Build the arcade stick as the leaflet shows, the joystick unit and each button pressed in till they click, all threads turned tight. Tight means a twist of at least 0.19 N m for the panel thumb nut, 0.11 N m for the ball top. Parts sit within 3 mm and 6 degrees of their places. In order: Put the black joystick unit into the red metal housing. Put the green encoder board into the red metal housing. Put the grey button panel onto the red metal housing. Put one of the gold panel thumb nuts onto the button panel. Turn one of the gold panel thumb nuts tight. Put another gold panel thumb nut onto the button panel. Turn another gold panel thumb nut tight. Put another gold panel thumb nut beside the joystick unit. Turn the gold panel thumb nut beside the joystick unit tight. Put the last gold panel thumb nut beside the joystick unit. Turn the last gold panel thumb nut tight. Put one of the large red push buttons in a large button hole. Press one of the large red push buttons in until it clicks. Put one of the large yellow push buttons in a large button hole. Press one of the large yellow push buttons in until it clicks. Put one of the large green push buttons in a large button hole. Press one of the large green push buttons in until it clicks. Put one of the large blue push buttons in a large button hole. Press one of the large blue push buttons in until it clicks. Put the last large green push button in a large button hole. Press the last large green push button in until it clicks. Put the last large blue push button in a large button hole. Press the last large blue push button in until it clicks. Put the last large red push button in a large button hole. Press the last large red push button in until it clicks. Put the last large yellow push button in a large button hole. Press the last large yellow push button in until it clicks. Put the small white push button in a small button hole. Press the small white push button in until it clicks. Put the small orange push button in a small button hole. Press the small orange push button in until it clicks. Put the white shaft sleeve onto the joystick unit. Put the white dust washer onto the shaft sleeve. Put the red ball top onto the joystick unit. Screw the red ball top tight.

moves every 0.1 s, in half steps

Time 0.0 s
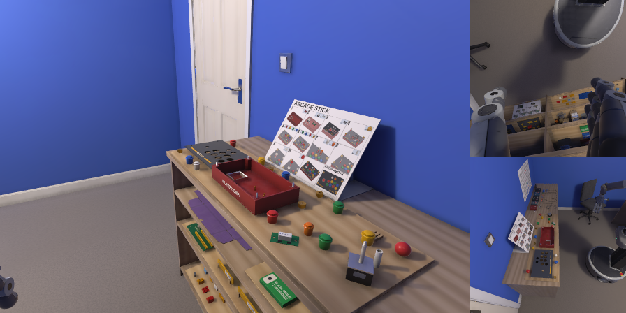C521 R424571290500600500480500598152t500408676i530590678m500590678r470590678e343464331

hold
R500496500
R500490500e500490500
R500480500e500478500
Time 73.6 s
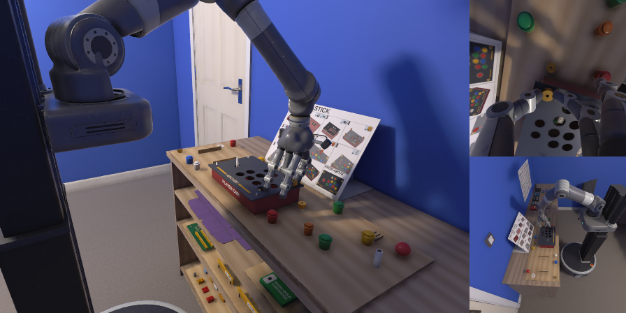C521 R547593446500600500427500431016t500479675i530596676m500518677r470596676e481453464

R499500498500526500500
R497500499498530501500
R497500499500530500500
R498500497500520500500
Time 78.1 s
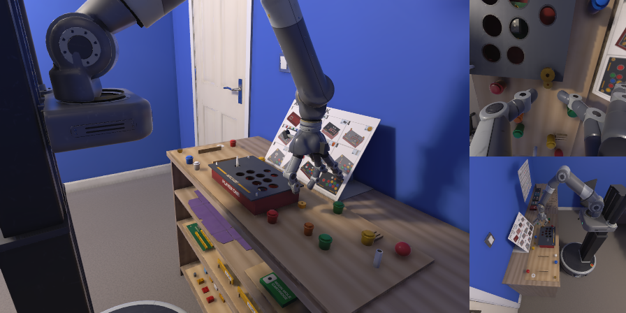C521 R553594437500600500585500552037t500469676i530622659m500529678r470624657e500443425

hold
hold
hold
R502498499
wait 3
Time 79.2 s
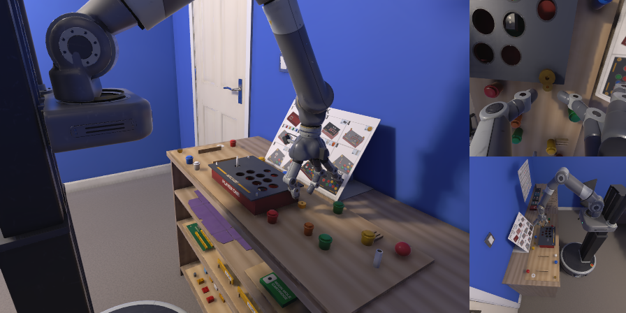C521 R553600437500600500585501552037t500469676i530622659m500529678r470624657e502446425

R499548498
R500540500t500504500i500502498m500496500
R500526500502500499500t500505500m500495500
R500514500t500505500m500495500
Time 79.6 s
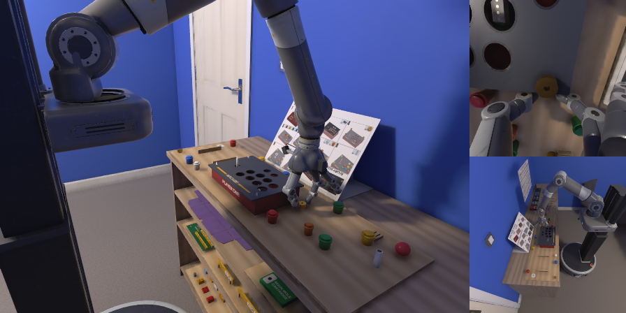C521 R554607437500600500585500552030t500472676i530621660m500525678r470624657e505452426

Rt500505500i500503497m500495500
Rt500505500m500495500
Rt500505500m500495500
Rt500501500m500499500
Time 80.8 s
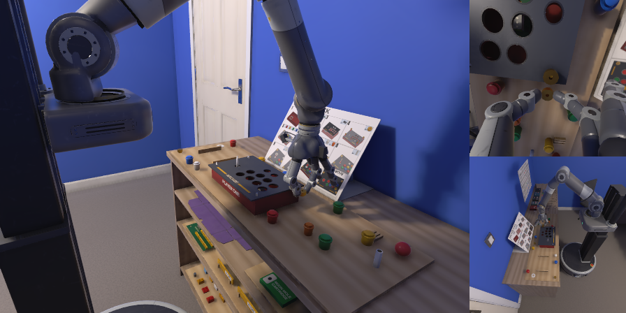C521 R552594436501600500581499558020t500477676i530610669m500520677r470608669e501444424

R479424496498462501500r500492505
R471450494498446501500r500492505
R464474494501430502500r500493504
R457490491501420502500
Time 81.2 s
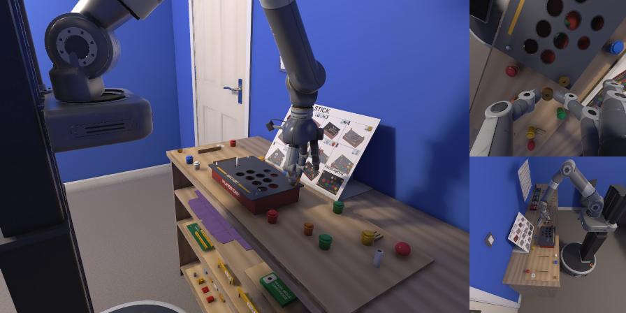C521 R545585435500600501547499588020t500477676i530608670m500520677r470600674e494434417

R453498491498414501500i500499501
R451500492498414501500
R453500491500414500500i500499500r500498501
R454500490500414500500
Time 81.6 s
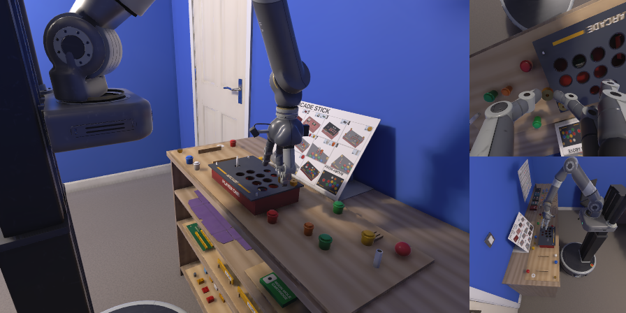C521 R534585433500600500482500598020t500477676i530605672m500520677r470598675e492430410

R453500491501414502500
R454500493501414502500
R453500491500416500500
R453500491500418500500
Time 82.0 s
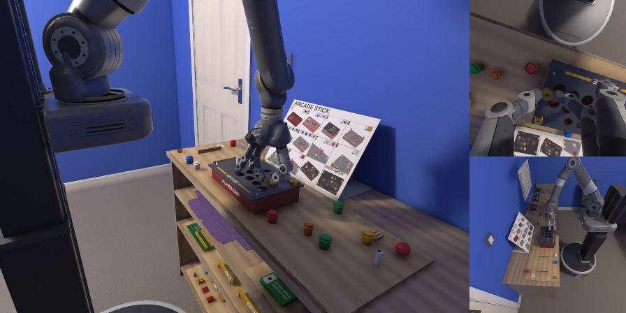C521 R524585431500600500425500566020t500477676i530601674m500520677r470597676e490427404

R458498493500424500500
R469498495500444500500
R479500496500464500500
hold
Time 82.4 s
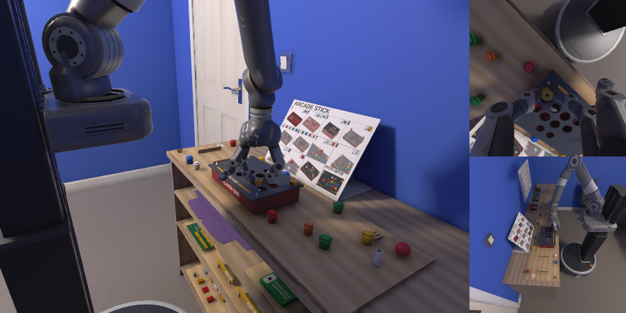C521 R518585430500600500406500533020t500477676i530601674m500520677r470597676e488426401

R497500499499496503500
hold
hold
R499506498
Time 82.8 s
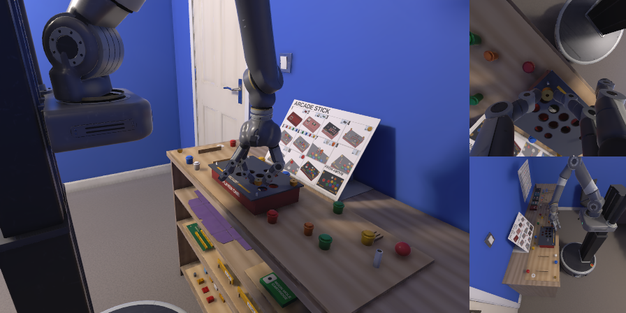C521 R518585430499600500405499532020t500477676i530601674m500520677r470597676e489426400

R497512495
R497518490
R497524490
R496524493
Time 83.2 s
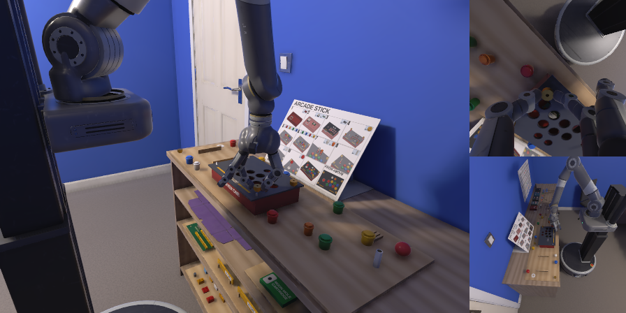C521 R517590428499600500405499532020t500477676i530601674m500520677r470597676e491428401

R496520498
R499514498
R500508500
hold
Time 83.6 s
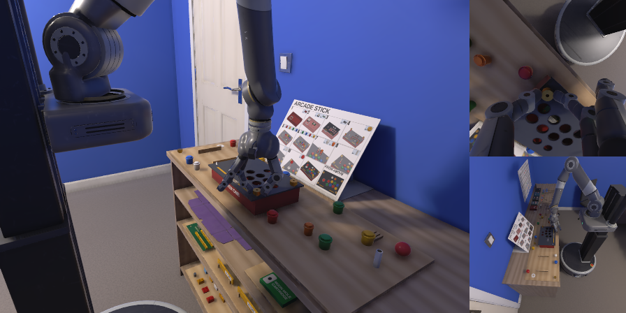C521 R517592428499600500405499532020t500477675i530601674m500520677r470597676e493431403

R499500498
hold
hold
R499500498500528500500
R499500498500560500500
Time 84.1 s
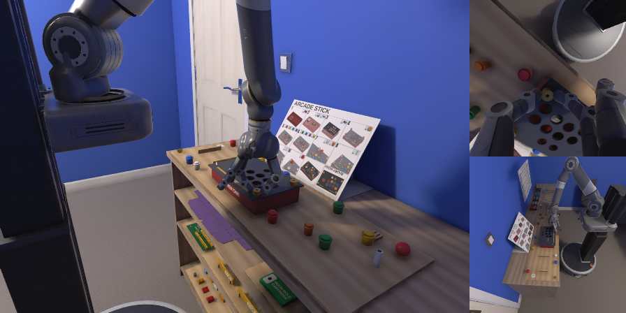C521 R517592428499600500411500546020t500477675i530601674m500520677r470597676e493430404

R500500500500586500500
R499500498500602500500
R499500498500608500500
R499500498498610501500
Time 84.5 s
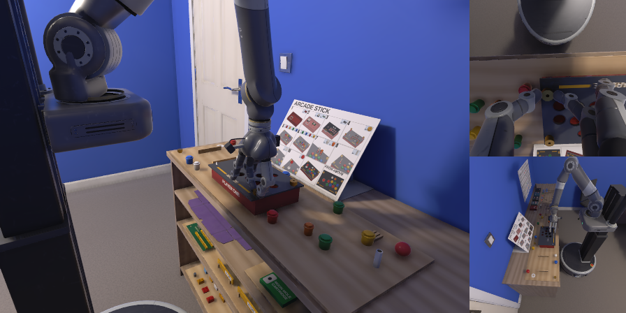C521 R517592428500600500468499595020t500477675i530601674m500520678r470597676e491429410

R499500498498612501500
R499500498500612500500
R499500498500610500500
R499500498500610500500
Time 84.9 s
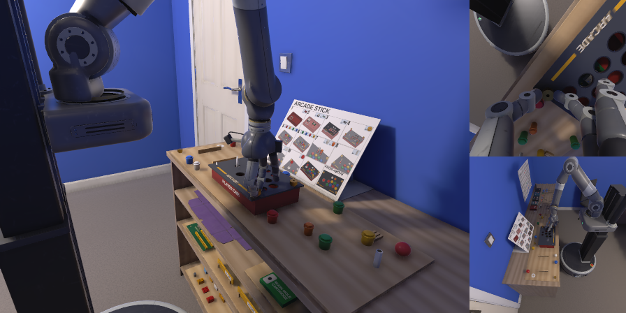C521 R517592428500600501550500586020t500477675i530601674m500521678r470597676e490429417

R499500498500612500500
R499500498498610501500
R499500498498610501500e490502541
R499500498500610500500
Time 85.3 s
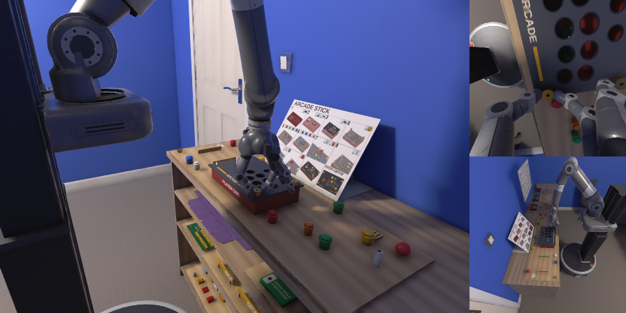C521 R517592428500600500598500519020t500477675i530601674m500521678r470597676e488429424

R499500498500610500500
R499500498500610500500
R499500498500610500500
R499500498500610500500
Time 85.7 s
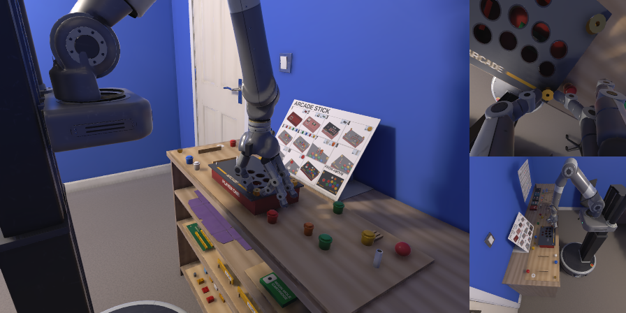C521 R517592428500600500579500439020t500477675i530601674m500521678r470597676e485430431

R499500498498610501500
R499500498498608501500
R497500499499608498500
R499500498499610498500
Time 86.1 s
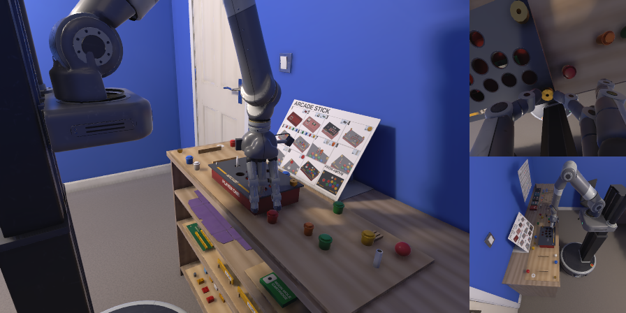C521 R517592428500600500506500400020t500477675i530601674m500520677r470597676e482432442

R499500498500610500500
R497500499498608501500
R497500499498608501500
R499500498500608500500t500508497m500490497r500499500
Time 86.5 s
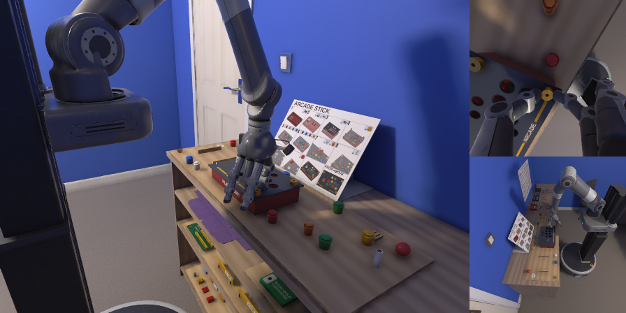C521 R517592428500600500430500429020t500476676i530601674m500520677r470597676e477436454

R499502498500610500500
R499500498498606501500
R499500498497590499500r500498500
R499502498497570499500t500506498i500505497m500493498r500499500
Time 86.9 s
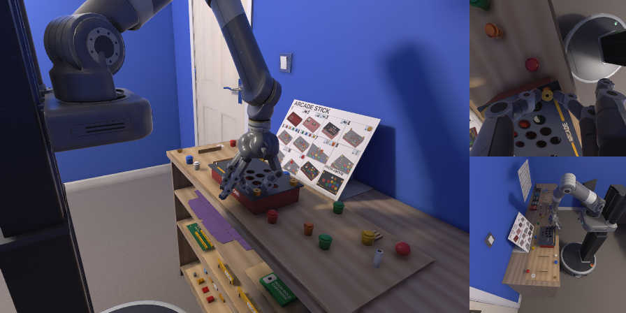C521 R517592428500600500400500496020t500476675i530601674m500520678r470595676e472442464

R499500498500540500500t500502499i500502499m500497499
Rt500499500i500501500m500501500r500502500
R499500498500502500500t500498500i500499500m500502500
R499500498500496500500t500496500m500503500
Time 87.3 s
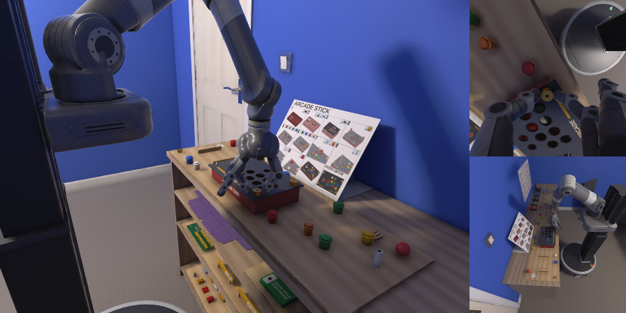C521 R517592428500600500400500508024t500475675i530601674m500522678r470597676e471444466

R499500498500472500500t500495500i500498501m500504500
R500500500500444500500i500502500m500504500r500505497
R500500500500418500500t500498500i500512493m500504500r500514492
R500500500500400500500i500513491r500520487
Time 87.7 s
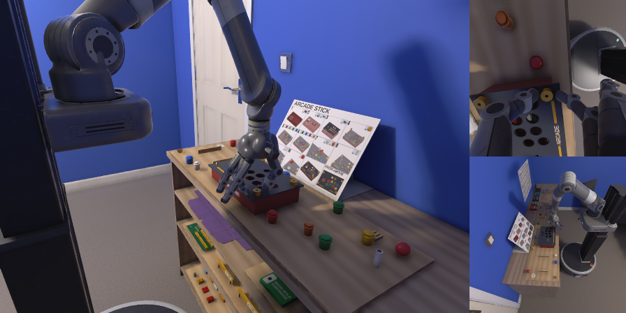C521 R517592428500600500408500460033t500471675i530607671m500526678r470606671e473441462

R500498500500392500500i500517488
R500498500500392500500i500512490r500514490
R500498500500392500500i500510492r500509493
R500498500501392502500i500506495r500506495
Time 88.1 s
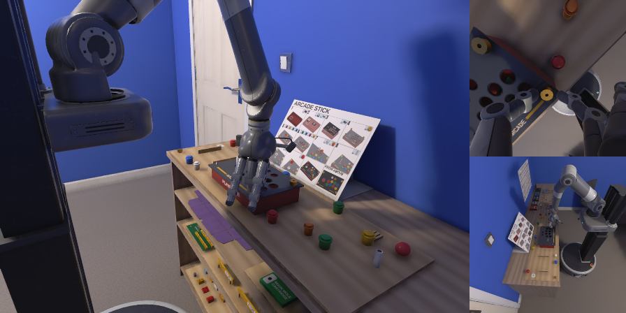C521 R517592428500600500469500405033t500471675i530623659m500527678r470622659e478435451

R500500500501392502500
R502500499500392500500r500504496
R500498500500394500500i500502498
R500498500501394502500
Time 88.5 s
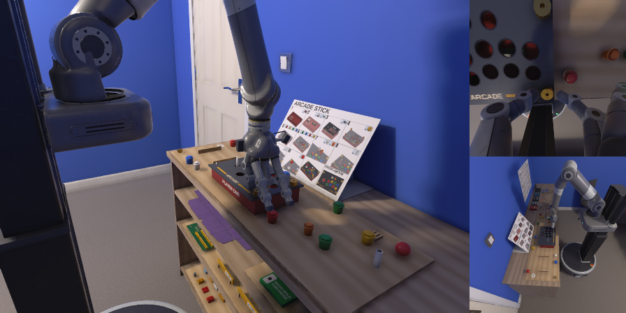C521 R517592428500600499550499413033t500471675i530622659m500527678r470622660e482431441

R500500500501394502500r500505496
R500500500503394501500
R500500500502392499500r500503498
R500500500500392500500
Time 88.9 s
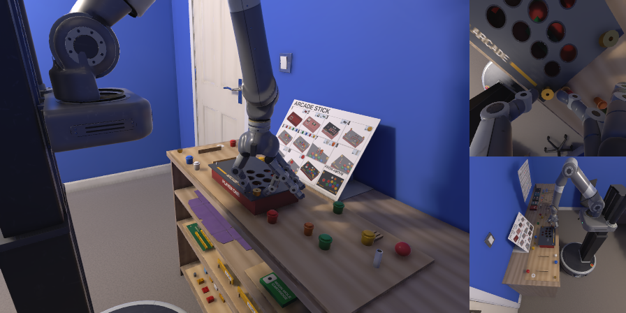C521 R517592428501600500598499479033t500471675i530622659m500527678r470626656e486429430

R500500500500394500500
R501500502500394500500
R500500500501394502500
R500500500501394502500
